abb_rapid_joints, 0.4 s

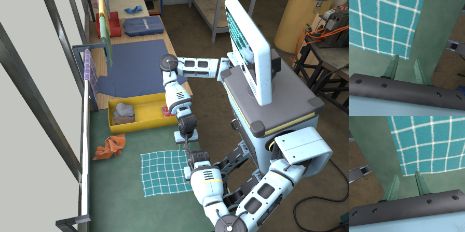R joints 112 26 -114 125 76 -71 14, 340 -86 53, 1 0 -100, 100 -5 1, 38. L joints 99 35 -99 127 71 -84 1, 342 114 53, 0 0 -100, -100 4 0, 38. Torso joints 444. Base. Camera 564 574 1086, -16 -64 -75, -97 22 2
T_ROB_R: MoveAbsJ [112.5,26.2,-113.6,124.7,75.7,-70.7,13.6], vmax, fine, tool0;
T_ROB_R: g_MoveTo 37.9;
T_ROB_L: MoveAbsJ [98.6,35.0,-99.2,126.6,70.6,-83.5,1.1], vmax, fine, tool0;
T_ROB_L: g_MoveTo 37.8;
Set_torso [444.1];
Set_base [0.0,0.0,0.0];

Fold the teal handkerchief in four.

T_ROB_R: MoveAbsJ [112.1,26.1,-113.8,124.4,75.2,-70.5,13.6], vmax, fine, tool0;
T_ROB_L: MoveAbsJ [98.1,34.8,-99.5,126.2,70.0,-83.3,1.0], vmax, fine, tool0;
Set_base [0.2,0.1,0.0];
